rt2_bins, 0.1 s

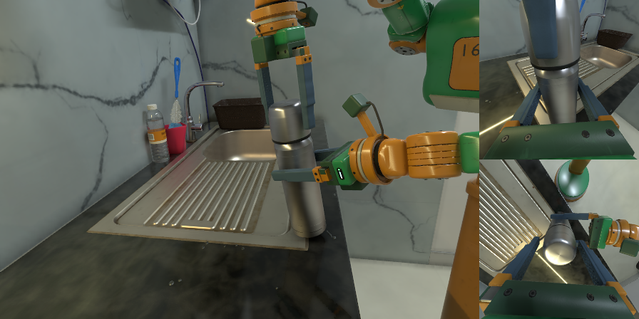R 439 -160 232, -10 6 -99, -8 99 7, 80. L 428 -165 142, 15 -94 -31, -97 -20 14, 65. Camera 743 213 342, -45 -82 -35, -86 50 -7

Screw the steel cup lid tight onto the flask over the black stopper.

0 128 128 128 128 128 129 0 128 128 128 128 128 128 81
